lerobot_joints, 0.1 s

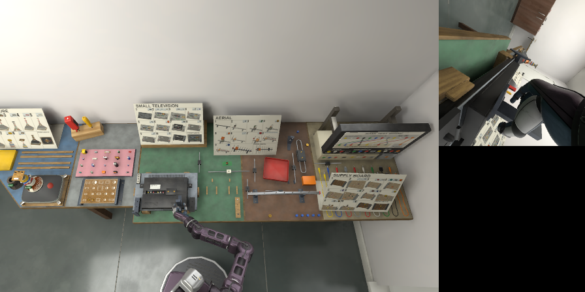R joints 50 11 -90 102 -15 -30 -14, 436 225 894, 88 41 -26, -42 91 0, 27, tips 13 12 104, 12 67 105, 5 37 62, -8 34 55, -18 32 50. Torso joints 660. Base. Camera 141 -98 2472, 41 13 -90, 33 -95 1
{"j1.pos": 49.5, "j2.pos": 11.2, "j3.pos": -89.8, "j4.pos": 101.5, "j5.pos": -15.0, "j6.pos": -29.6, "j7.pos": -13.6, "grip.pos": 34, "thumb_x.pos": 12.6, "thumb_y.pos": 12.0, "thumb_z.pos": 104.5, "index_x.pos": 12.5, "index_y.pos": 66.6, "index_z.pos": 105.3, "middle_x.pos": 5.4, "middle_y.pos": 36.9, "middle_z.pos": 62.1, "ring_x.pos": -8.1, "ring_y.pos": 34.0, "ring_z.pos": 55.1, "little_x.pos": -17.9, "little_y.pos": 32.4, "little_z.pos": 49.8, "t1.pos": 660.3, "forward.pos": 0.0, "left.pos": 0.0, "turn_left.pos": 0.0}

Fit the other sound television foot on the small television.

{"j1.pos": 47.8, "j2.pos": 11.0, "j3.pos": -89.3, "j4.pos": 100.2, "j5.pos": -16.6, "j6.pos": -28.7, "j7.pos": -13.5, "grip.pos": 34, "thumb_x.pos": 12.9, "thumb_y.pos": 12.0, "thumb_z.pos": 104.5, "index_x.pos": 12.5, "index_y.pos": 66.8, "index_z.pos": 105.3, "middle_x.pos": 5.4, "middle_y.pos": 36.4, "middle_z.pos": 61.5, "ring_x.pos": -8.1, "ring_y.pos": 33.3, "ring_z.pos": 54.6, "little_x.pos": -17.4, "little_y.pos": 32.5, "little_z.pos": 49.3, "t1.pos": 660.3, "forward.pos": 0.0, "left.pos": 0.1, "turn_left.pos": 0.0}
